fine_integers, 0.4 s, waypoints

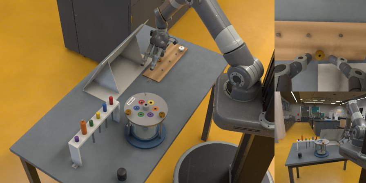R 474 -383 45, 2 4 -100, 40 92 4, 39, tips 0 -32 176, 30 123 158, 0 30 178, -30 125 157. Base. Camera 291 1197 1431, 13 -67 -73, -98 -19 0
47398,-38343,4484,6383,30671,691,3936,0,-3235,17600,3034,12322,15839,0,3031,17816,-3034,12475,15688,0,0,0

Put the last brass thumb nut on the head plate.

47406,-38352,3270,6381,30648,681,3651,0,-3003,17583,3034,12526,15643,0,2831,17816,-3034,12469,15694,0,2,-10
